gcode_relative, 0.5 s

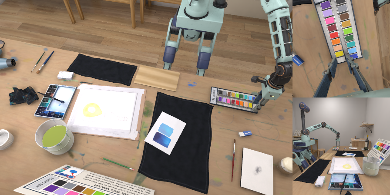R 510 407 33, -1 0 -100, -100 -1 1, 35. Base. Camera 1176 5 936, -52 -16 -84, -26 97 -2

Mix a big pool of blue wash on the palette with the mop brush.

G91 G1 X8.5 Y-20.5 Z49.8 A0.5 B-0.1 C-0.4 S35.2
